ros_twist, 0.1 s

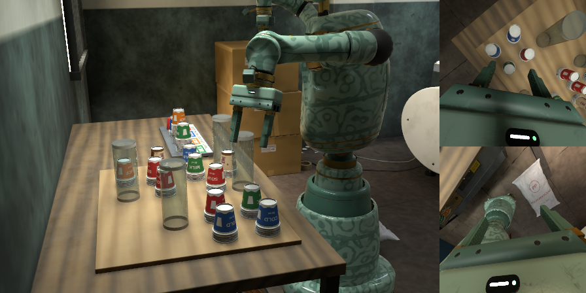R 350 -265 326, 0 0 -100, 0 -100 0, 110. L 213 740 208, 11 33 -94, 94 -34 -1, 69. Base. Camera 19 1706 519, 25 -92 -31, -97 -26 -2

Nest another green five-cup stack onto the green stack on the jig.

right_twist: {linear: {x: 0.000, y: 0.000, z: 0.000}, angular: {x: 0.00, y: 0.00, z: 0.00}}
right_gripper: {position: 0.110}
left_twist: {linear: {x: 0.000, y: 0.000, z: 0.000}, angular: {x: 0.00, y: 0.00, z: 0.00}}
left_gripper: {position: 0.069}
cmd_vel: {linear: {x: -0.014, y: -0.043}, angular: {z: 0.00}}
